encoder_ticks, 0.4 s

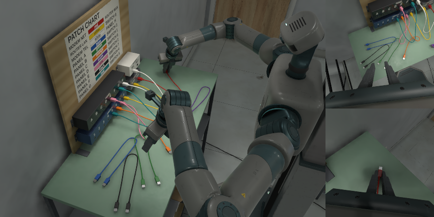R joints 78 53 -87 99 -123 88 -81, 676 -431 16, 26 -33 -91, -79 -62 0, 14. L joints 130 73 -106 135 -82 83 -134, 473 336 259, 35 -10 -93, -26 -96 1, 36. Torso joints 632. Base. Camera 211 977 1054, 24 -70 -67, -94 -34 2
2938,2652,1053,3169,649,3047,1129,14,3526,2880,847,3581,1120,2991,529,36,632,0,0,2048

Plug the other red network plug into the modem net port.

2963,2655,1062,3205,667,3079,1125,0,3526,2880,847,3582,1120,2992,529,36,632,0,0,2048
